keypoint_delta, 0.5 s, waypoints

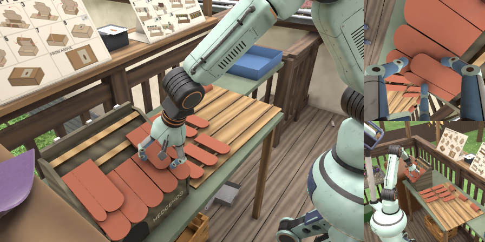R -83 522 593, -29 93 21, -73 -36 59, 77, tips 0 -46 146, 41 24 147, -40 23 146. Base. Camera 728, -3 57 82, 100 4 0

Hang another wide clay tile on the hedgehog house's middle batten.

R515478501506501495499500501t500499500i499500500m497501501 B500500500
